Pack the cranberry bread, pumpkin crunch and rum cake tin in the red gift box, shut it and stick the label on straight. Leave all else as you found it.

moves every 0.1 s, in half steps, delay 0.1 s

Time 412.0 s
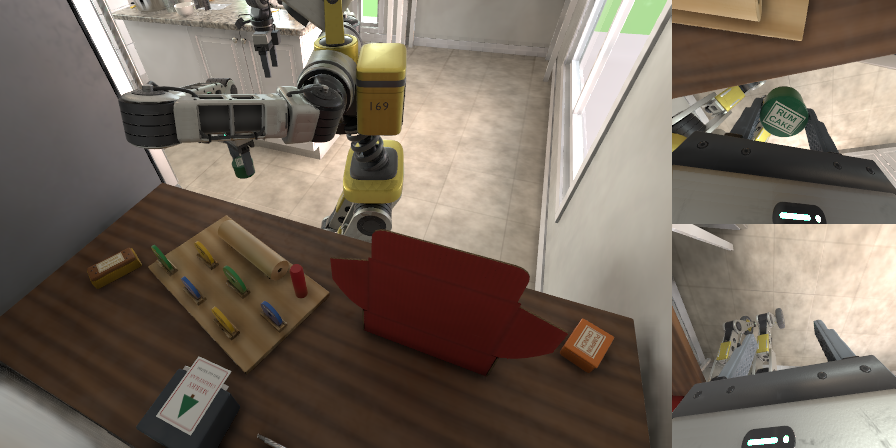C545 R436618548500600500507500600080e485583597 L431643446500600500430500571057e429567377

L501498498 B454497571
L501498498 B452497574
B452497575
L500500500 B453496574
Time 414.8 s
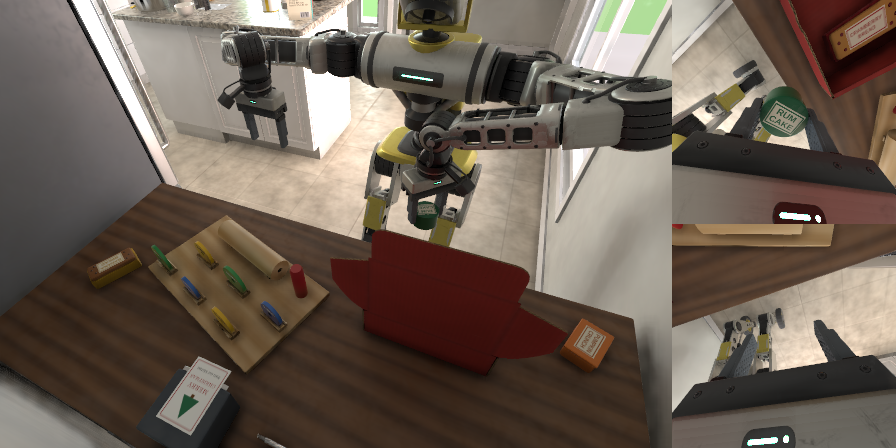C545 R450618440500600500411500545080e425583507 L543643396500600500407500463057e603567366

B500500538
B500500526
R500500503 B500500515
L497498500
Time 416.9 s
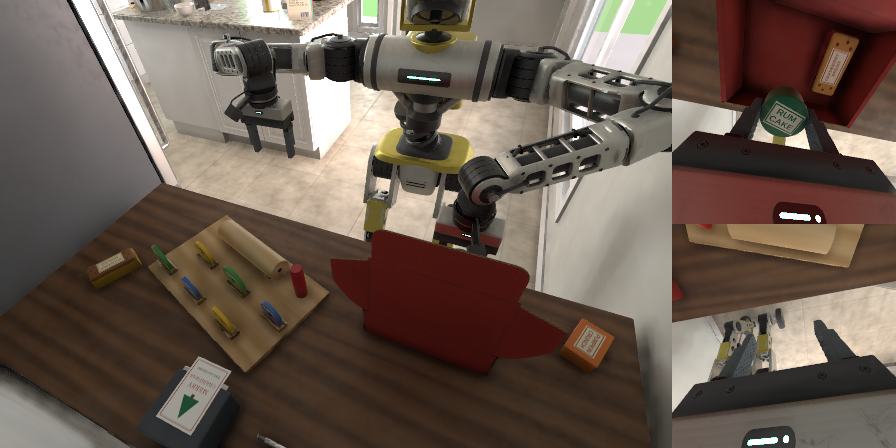C545 R455618429500600500407500536080e422583491 L551644361500600501408500540057e620573373

hold
L500500500500500500500
hold
L500502500
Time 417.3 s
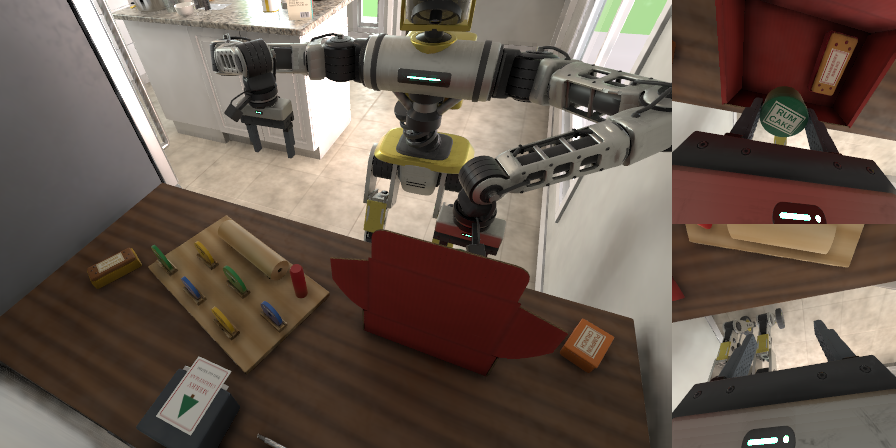C545 R455618429500600500407500536080e422583491 L551644361500600500409500541057e621573373

L500514500
L500534497
L498558496
L500578497
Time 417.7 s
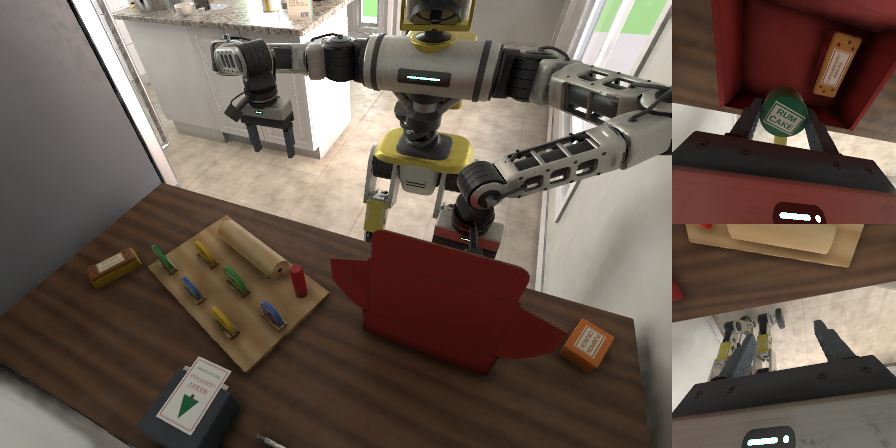C545 R455618430500600500407500536080e422583491 L551648360500600500409500541057e620574373

L500588500e481538491
L500588500e480536493
L500572500
L500552500
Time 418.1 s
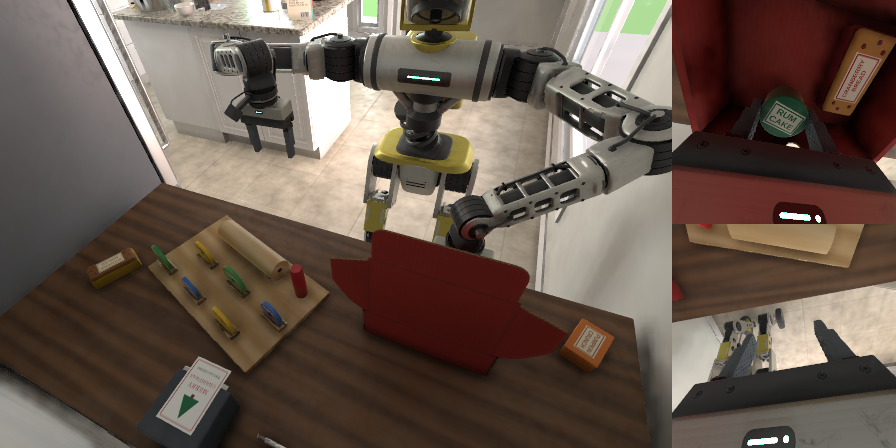C545 R455618430500600500407500536080e422584491 L551666360500600500409500541057e617582371

L500530500
L500514500
L500504500
hold
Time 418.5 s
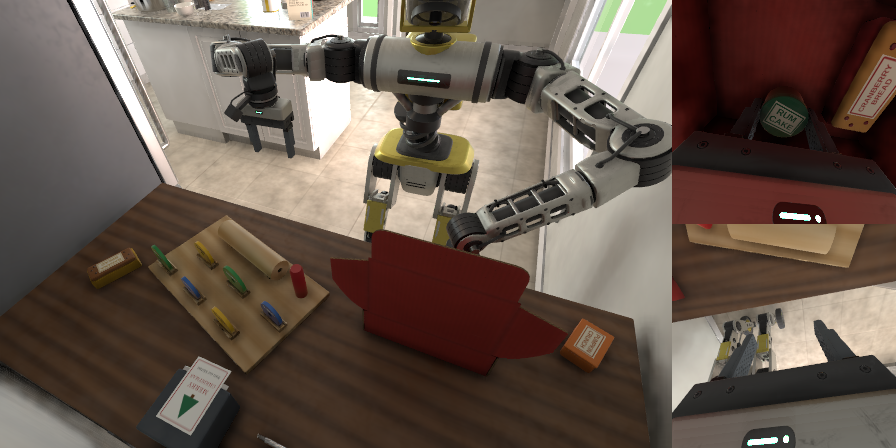C545 R455618429500600500407500536080e422584490 L551674360500600500409500541057e615587371

hold
L500500500500500500513
hold
hold
hold
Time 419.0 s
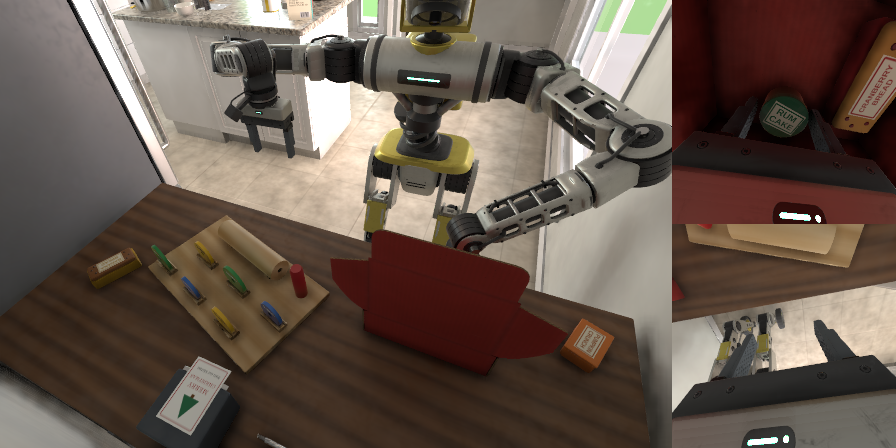C545 R455618430500600500407500536080e422584490 L551674360500600500409500541070e615587371

L500494500
L500472500
L500444500
L503412500
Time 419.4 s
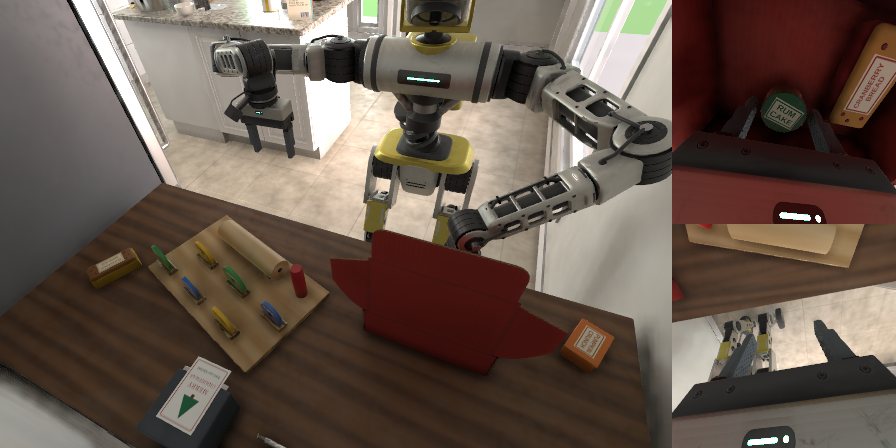C545 R455618429500600500407500536080e422584490 L551670360500600500409500541070e616586371

L508394497500502500500e523446510
L530408487500506500500e539452516
L556436475500510500511
L585470463501516498500
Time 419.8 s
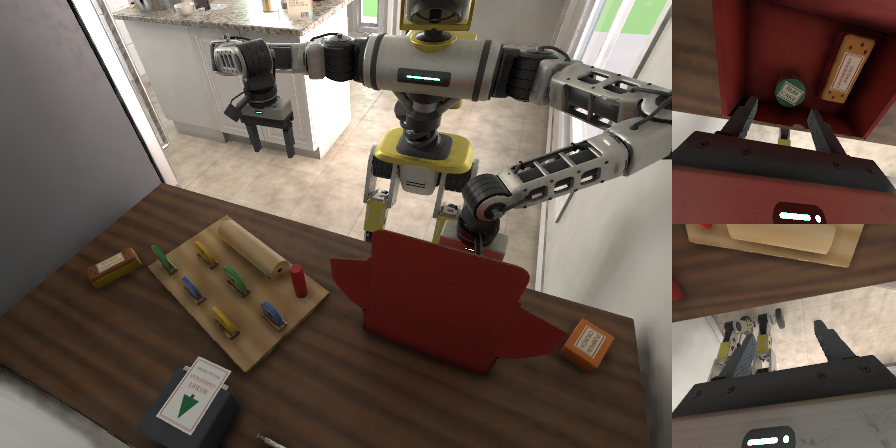C545 R454618430501600500407500536080e422583491 L556650358500600500410500544073e622576373

L606492451501520498500
L615502449500520500500
L617502448500522500500e570508542
L617506448500522500500e558510540
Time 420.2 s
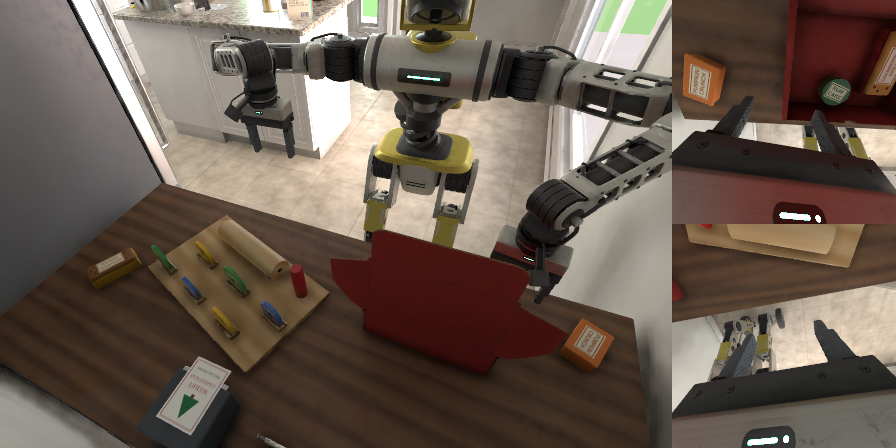C545 R455618430501600500407500536080e422583491 L579648348499600500417500556081e639577381

L614510448498522499500e548512536
L611516451500522497500e536516529
L602516453501520498500e527512524
L577514466500514500500e517508514
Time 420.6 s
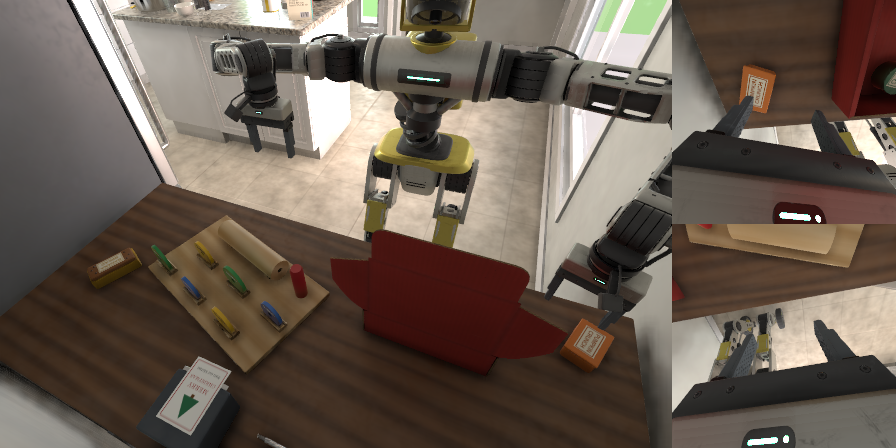C545 R455618430500600500407500536080e422584491 L604650337500600500427500569081e650580389

L547508480498508499500
L521504491498504499500
hold
hold
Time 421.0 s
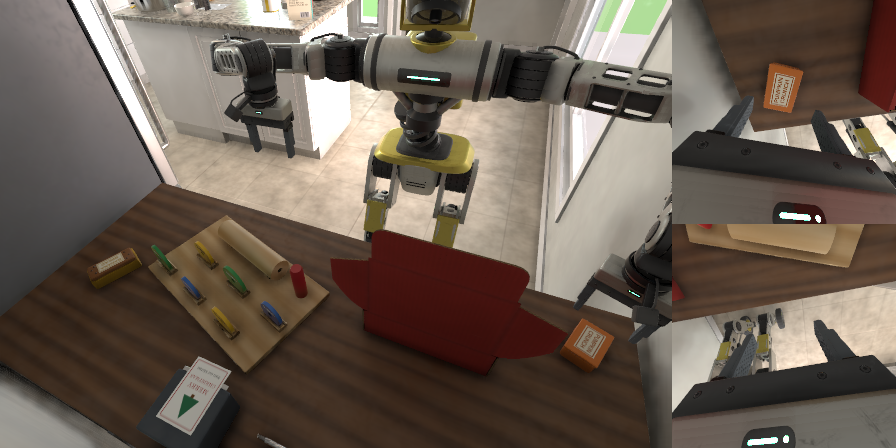C545 R455618430500600500407500536080e422583491 L613652333500600500431500573081e652581391

L498500499
hold
L500502500500500500497
L503518500
L506540500500500500497
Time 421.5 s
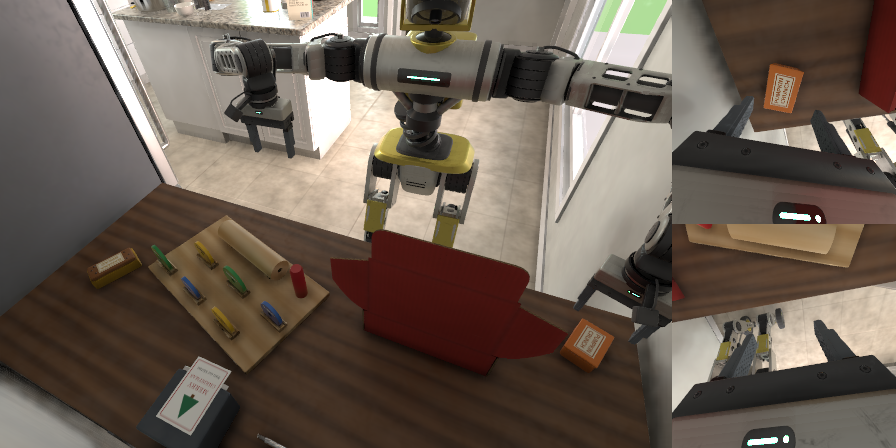C545 R455618430500600500407500536080e422583491 L613652333500600500431500573078e652581391

L505560497
L505572497500498500497
L503572500
L503562500500500500497
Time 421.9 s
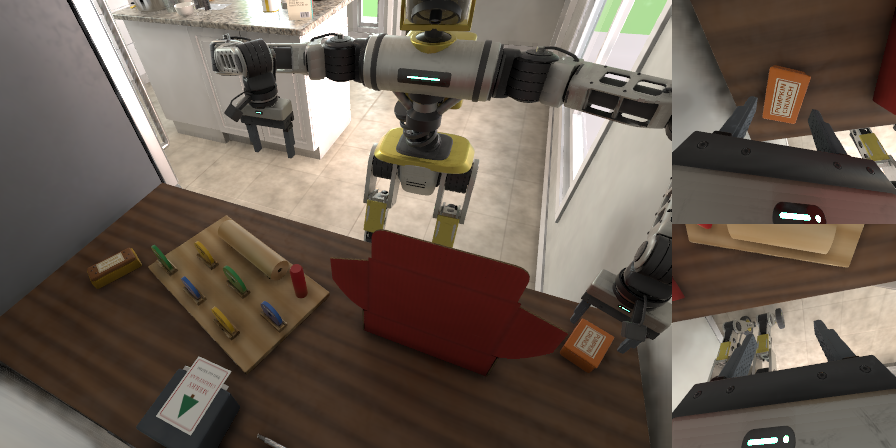C545 R455618430500600500407500536080e422583491 L614664332500600500431500572072e651584389

L500544500
L500528500500500500497
L500514500e495496496
L500504500500500500497
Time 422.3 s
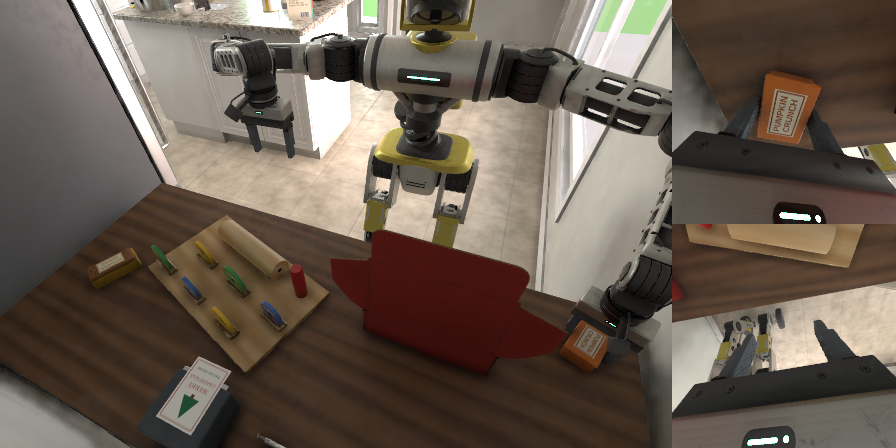C545 R455618429500600500407500536080e422583491 L614674332500600500431500572066e648588387

hold
L500498500500500500497
hold
L500500500500500500497
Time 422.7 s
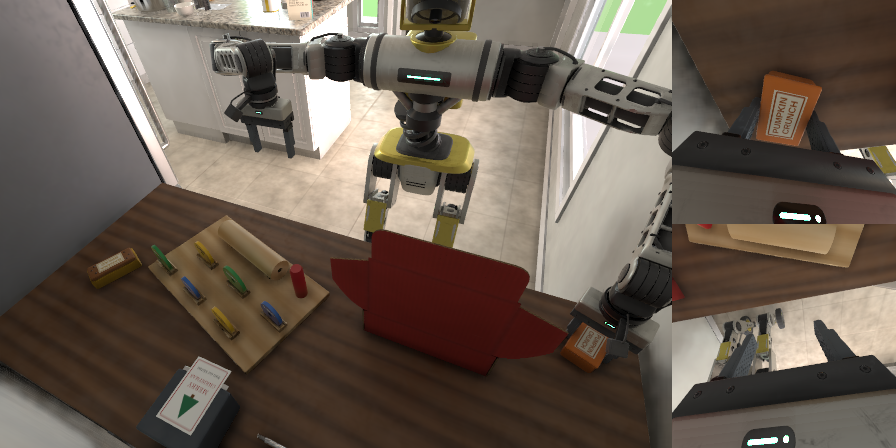C545 R455618430500600500407500536080e422583491 L614675332500600500431500572060e648587387

hold
L500496500
L500480500
L498456499
L500422500
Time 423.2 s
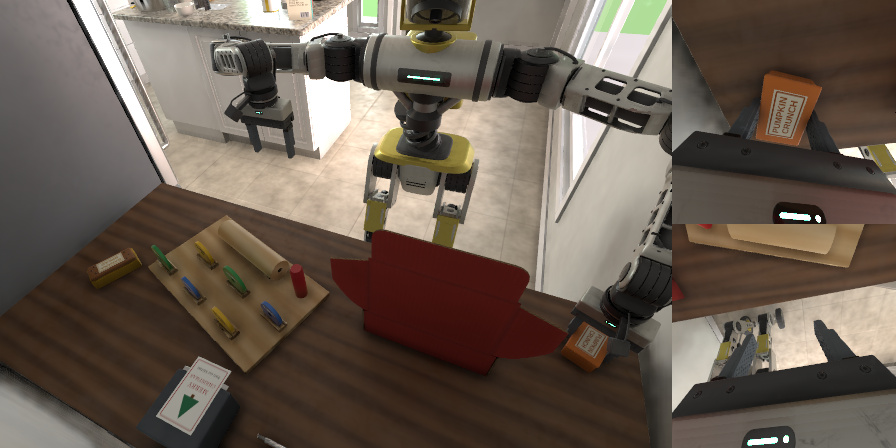C545 R455618429500600500407500536080e422583491 L614673332500600501431500572060e648586387

L497396500
L485392503500496500500
L466406505500494500500
L438436510500488500500e484472488
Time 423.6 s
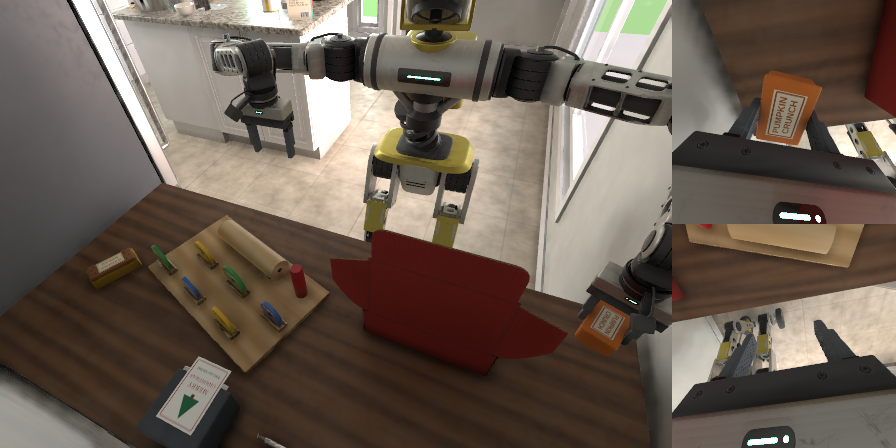C545 R455618430500600500407500536080e422583491 L613653333500600500430500572060e652582391

L410462515500484500500
L389484518500480500500
L378496521500478500500
L374502523500476500500
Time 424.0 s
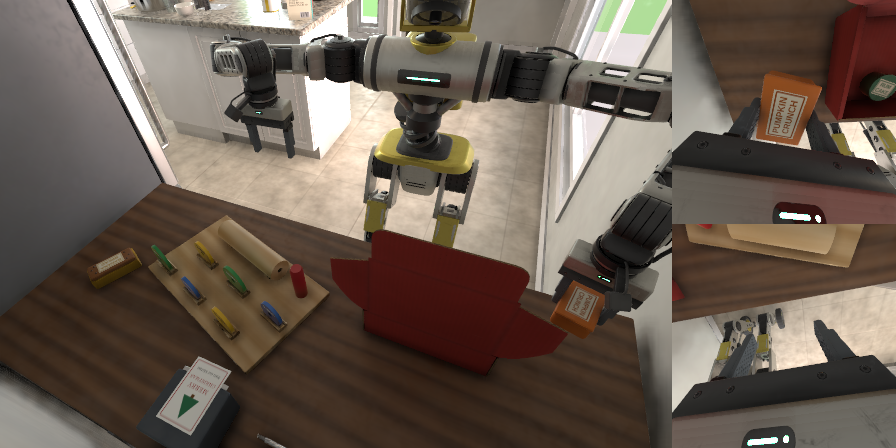C545 R455618430500600500407500536080e422584490 L595644335500600500422500563060e645577385

L375500522500476500500e422488456
L378500521502476501500e415482461
L388500519502478501500
L417500513499484502500
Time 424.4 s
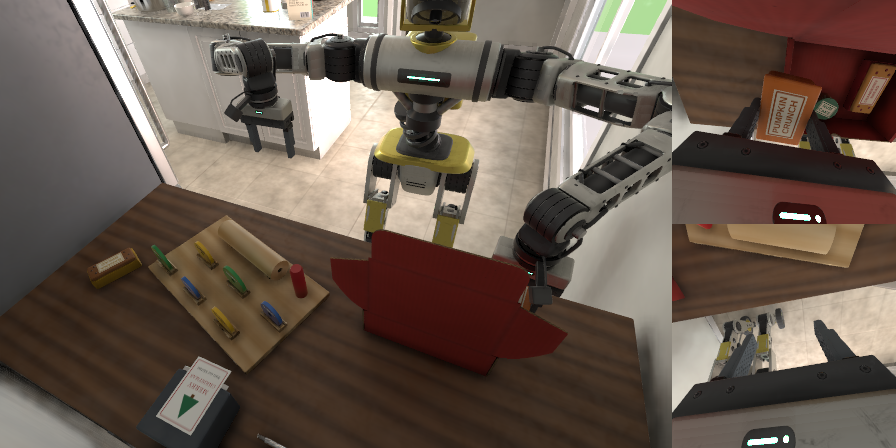C545 R455618429500600500407500536080e422583490 L564644341501600500411500547060e624574374

L448500508499490502500
L478500504
L493500502
hold
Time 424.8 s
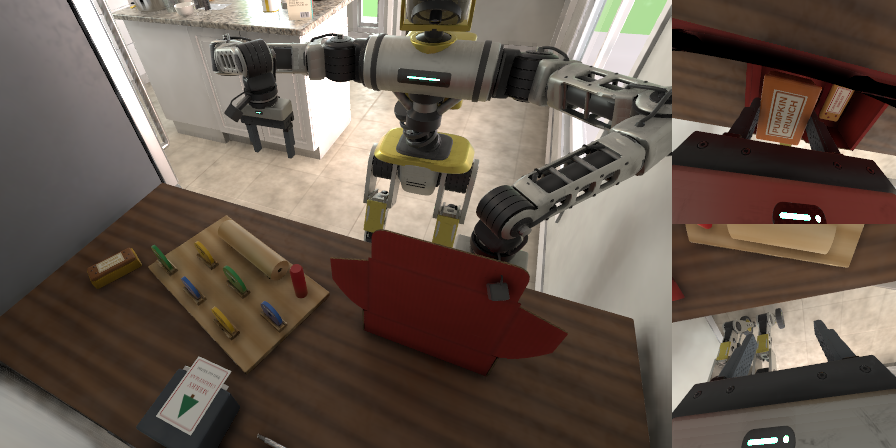C545 R455618429500600500407500536080e422583490 L554644342500600500409500541060e618574372

hold
L501502498
L501516498
L501534498
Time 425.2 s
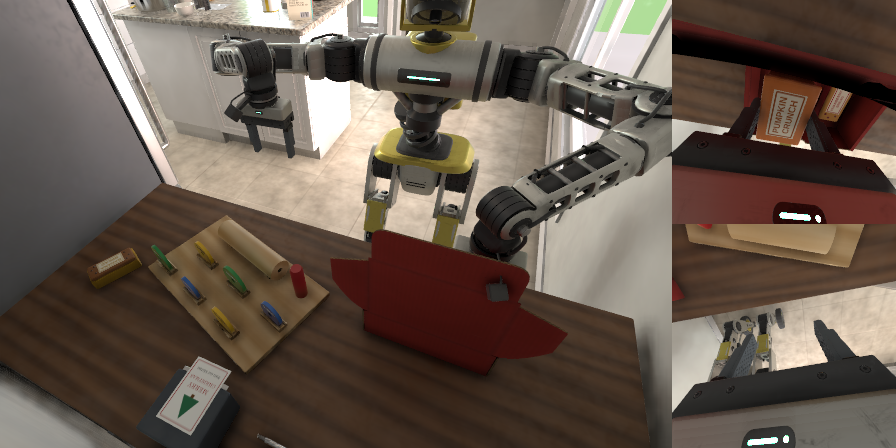C545 R455618430500600500407500536080e422583491 L554645342500600500409500541060e618574372

L500556494500498500500
L497576492
L495588488e475536492
L493586486
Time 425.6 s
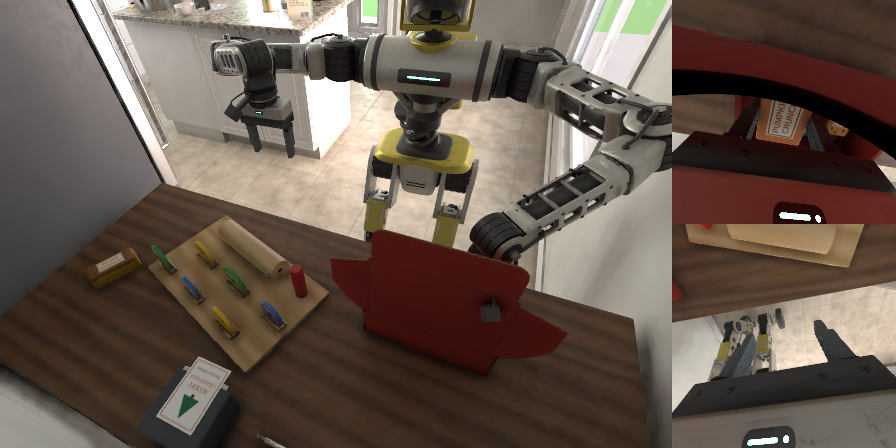C545 R455618429500600500407500536080e422583491 L554659341500600500408500540060e616580371

L495570490
L498552496
L498532499
L498514499
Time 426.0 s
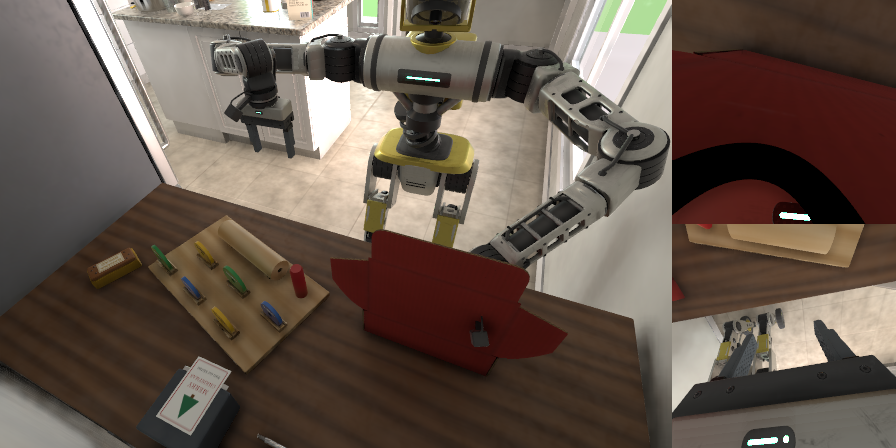C545 R455618429500600500407500536080e422584490 L553673339500600500408500540060e611588370

L500504500
hold
hold
R508500488501508498460 L500500500500500500513
R519498472504520498460 L500496500
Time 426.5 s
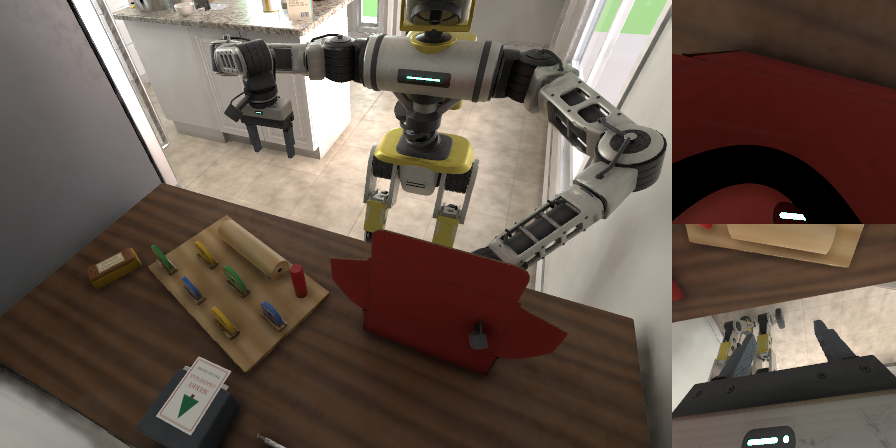C545 R455618429501600500407501538059e422584489 L553674339500600500408500540065e611589370

R535496448507538495471 L503474503
R547496427509552492500 L505444507
R556494417509560492500 L506412511500502500500e524450505
R558494412509564492500 L509394514500506500500e533442510
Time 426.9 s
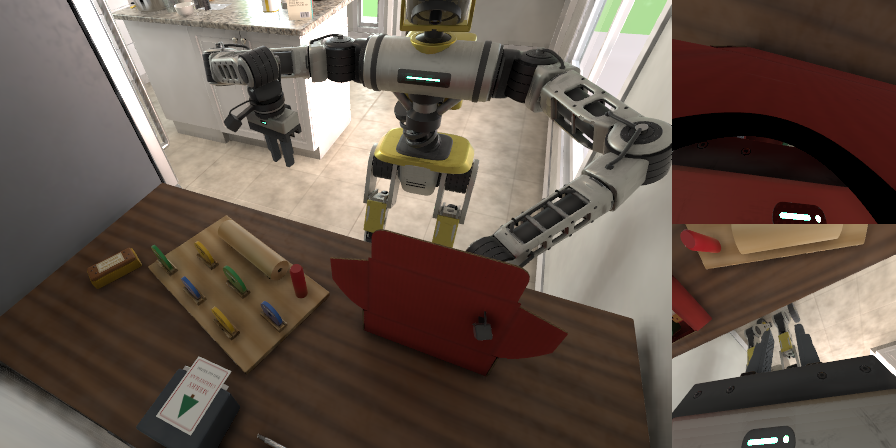C545 R463617417506600505423501563030e422583475 L554666340500600500408500540073e613586370

R559494411509564489500 L516396509497516503500e541450514
R560494409506564487500 L523410498496530505460e544462517
R560492406503566487500 L529430485493544505460e541474517
R560494406503566487500 L531444477491556508475e545488518
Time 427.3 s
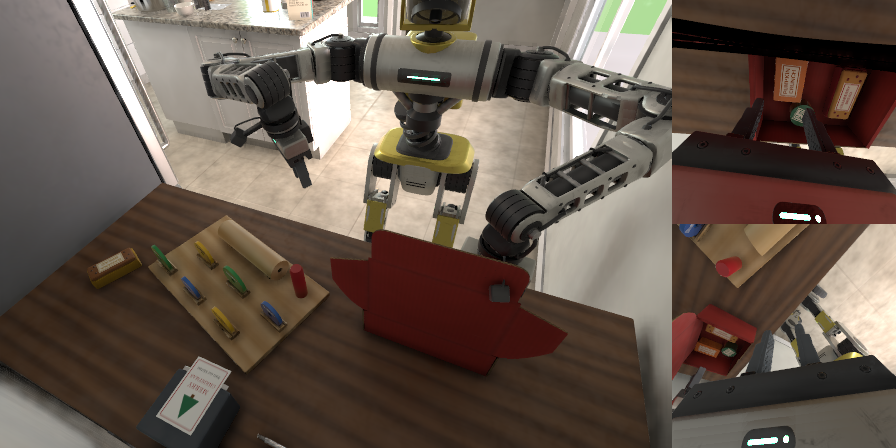C545 R476616397517598507461500592030e428581453 L558644341497600497417499555040e622575373

R558494405501564487500 L534452474491562511500e547494519
R558492405499564486500 L535452472491564511500
R557492404499566486500 L535452475492564512500
R551494401498562487500 L535452475494564513500
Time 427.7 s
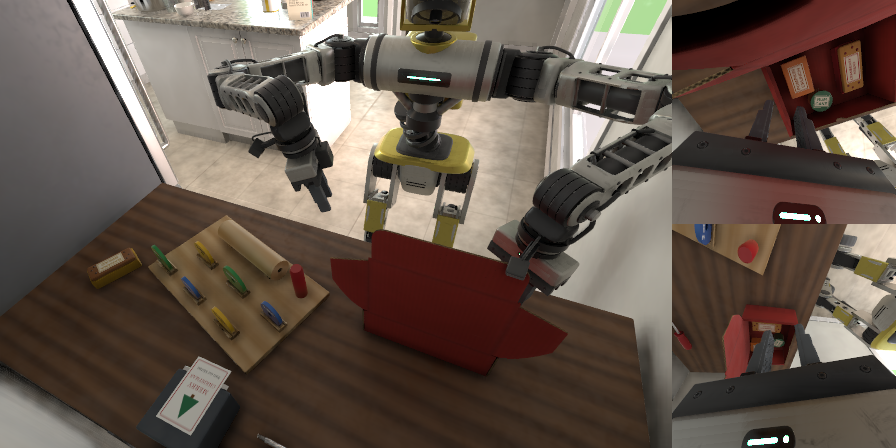C545 R489614377528596498509500600030e436580439 L565633335487599494450499587030e632573377

R528500397496548489500 L534454476497566513500
R503506396497532492500 L534454476497566513500
R484508417497518497500 L535454478499564513500
R481508446 L535454478501564514500e496494499
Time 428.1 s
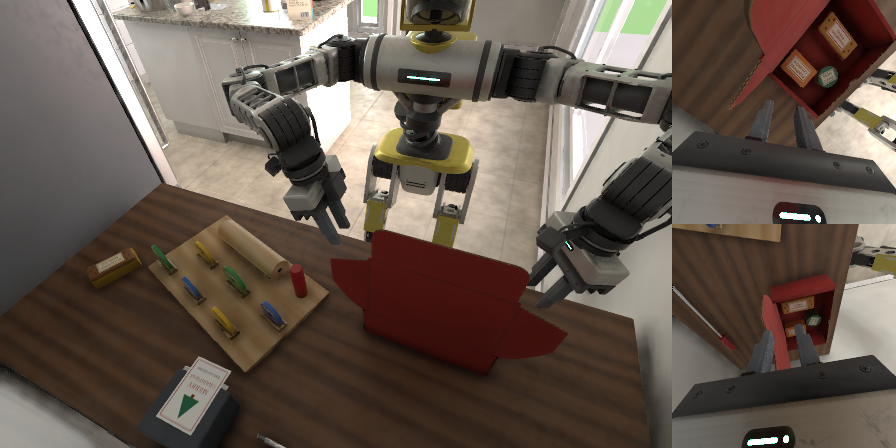C545 R494615355532594488540498592030e447580427 L573623330475597500497499600030e638574380

R484504473 L528456474501560514500e479490490
L519464463501552511500
L498484445500534506500
L478502431500514503500
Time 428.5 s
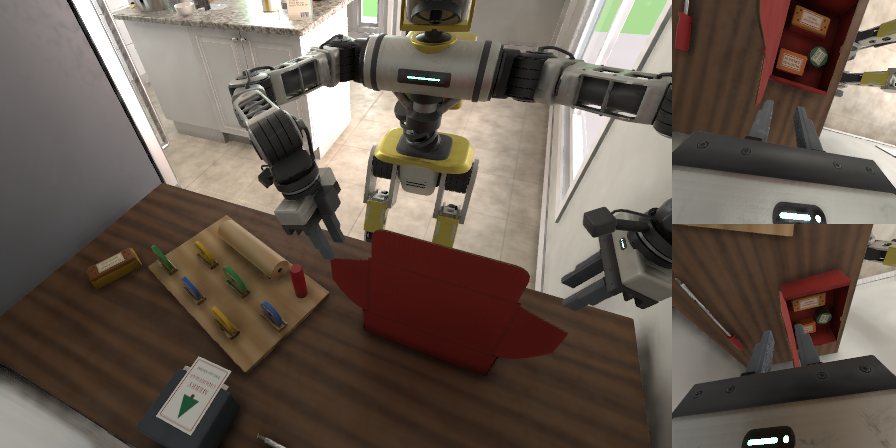C545 R492615350531594487541499591030e451580424 L578614323469594513537499593030e633573378

L476508445500504500500
L487506473
L498502490
hold
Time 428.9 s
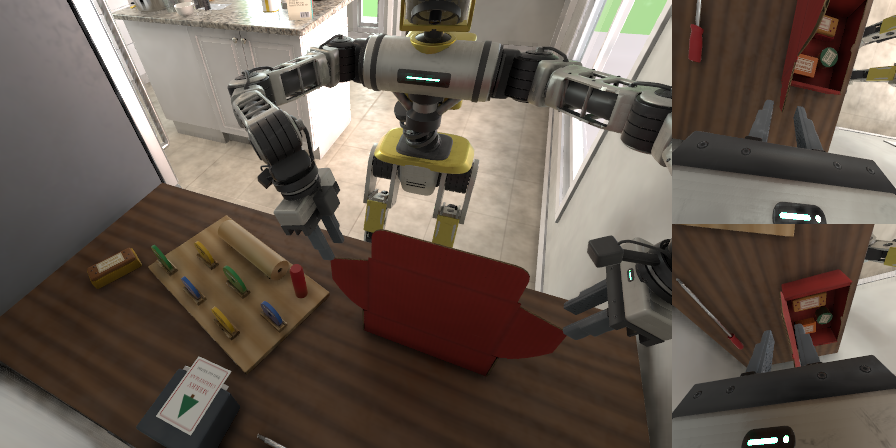C545 R492616350531594486541500591030e451580424 L575615314469594515541499591030e618574372

hold
hold
R504508498 L497508503
R508520497 L493520505
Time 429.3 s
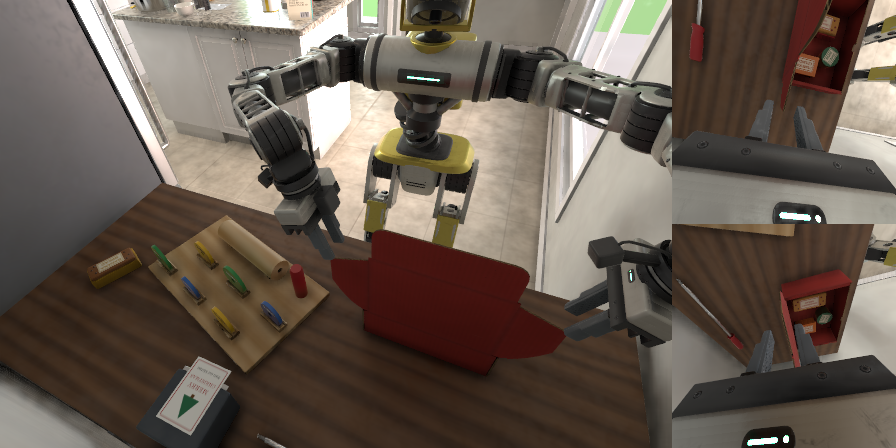C545 R492616350531594486541500591030e451580424 L575616313469594515540499592030e617574372

R514538496 L488538505
R517550496 L482550508
R514548496 L484546510500502500500e510514504
R511536496500500500470 L488536508
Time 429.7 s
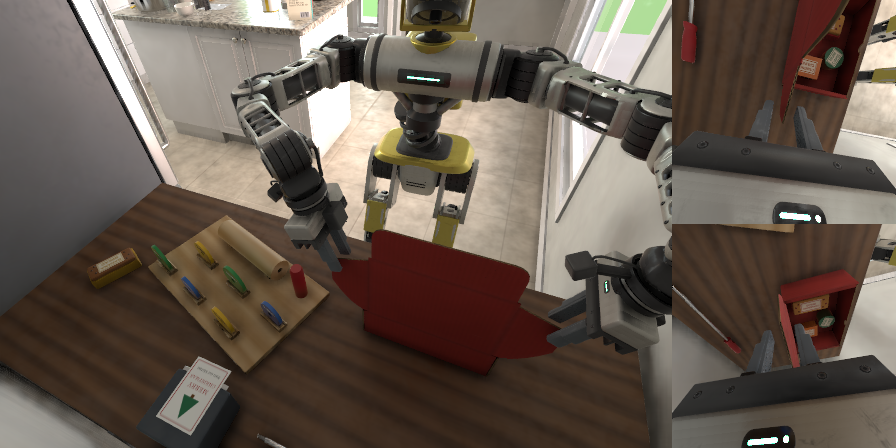C545 R495624349531594487540499591030e452584423 L572624315469594515540499591030e619577372

R506518500 L495518503
hold
L500500500
R502498501500502500500 L500500500500500500470
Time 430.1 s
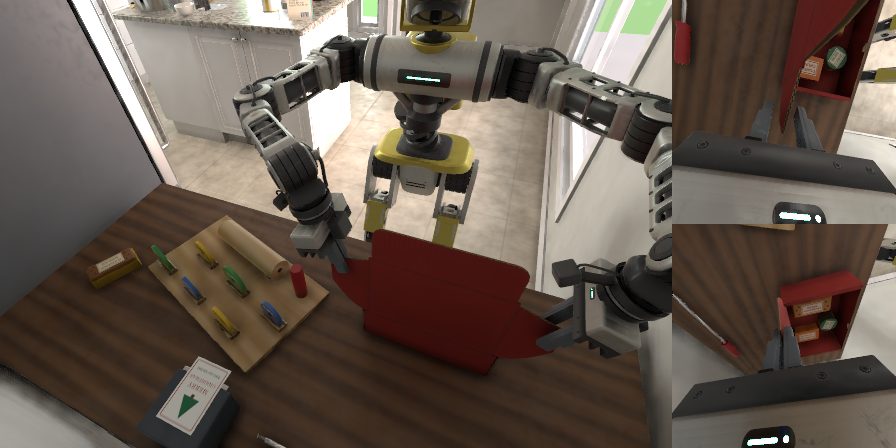C545 R496628349531594486541500591002e452586423 L570628316469594515541499591030e620578372

R502498504500512500500
R505498507500524500500e486492509 L500500500500498500500
R509498514500542500500e480488514 L502500504500488500500
R516498519500558500500e477486520 L502500510500476500500
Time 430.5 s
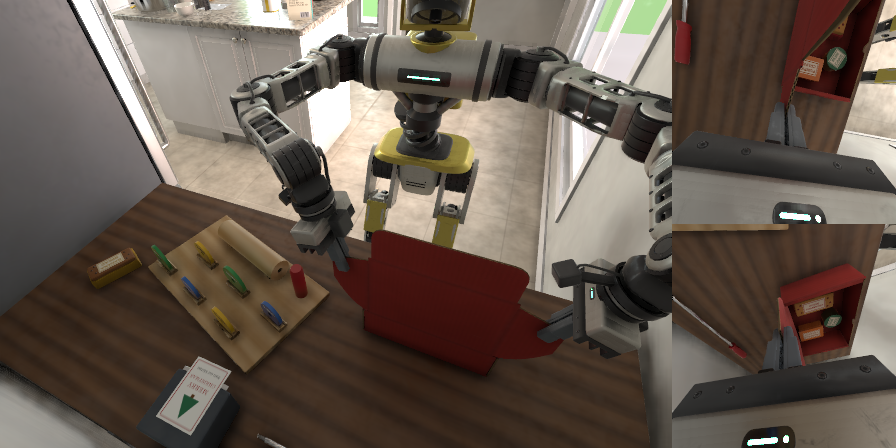C545 R497628350529594483552500585002e451585424 L570628316469594514539499592002e620578372

R523498520500572500500 L503500518500458500500e551500518
R528498519500582500500e495484503 L503500524500440500500e566488528
R532498515500586500500e511484491 L501500530501426498500
R535500512501588498500e531478477 L497500534501418498500
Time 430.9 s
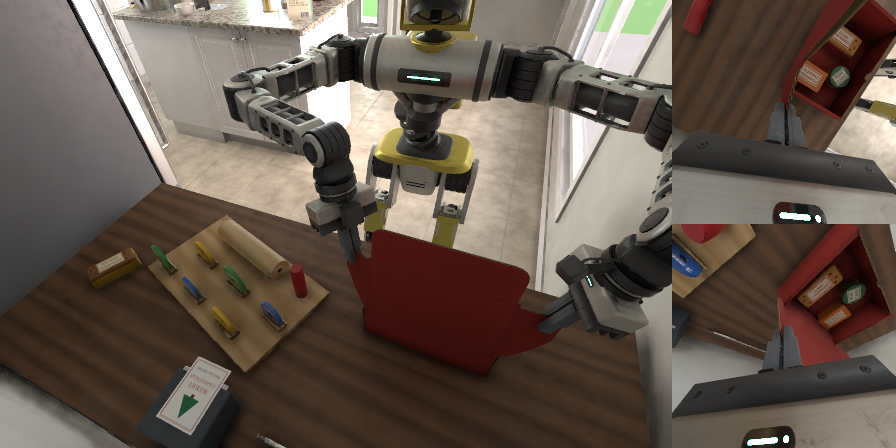C545 R501628354515594469590500544002e447582427 L571628320466594501504500600002e631577376

R536498505503588500500e547474467 L492500533501414498500
R537498500502588501500 L485500532501414498500
R535498493502588501500 L481500528501414498500
R533498489500582500500 L478500526501412498500
